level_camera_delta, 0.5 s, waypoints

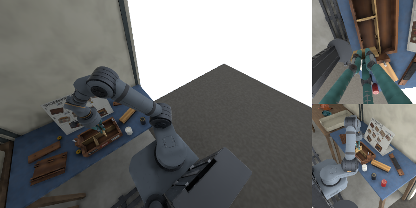R -377 682 298, 0 100 0, -92 0 40, 12. Base. Camera 878, 0 79 61, 100 0 0

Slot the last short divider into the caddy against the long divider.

R475560514500501500496 B500500500
